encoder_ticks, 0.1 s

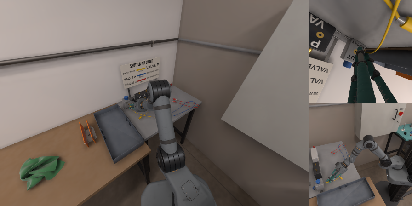R joints -20 14 33 119 118 39 -55, 724 236 56, 65 51 -57, -62 -9 -78, 16. Torso joints 672. Head -10 40. Camera 24 155 657, 76 -13 -64, -17 -99 0
1823,2206,2420,3401,3389,2493,1427,16,672,1937,2498

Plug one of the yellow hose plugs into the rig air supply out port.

1819,2208,2426,3396,3396,2496,1421,0,672,1935,2499
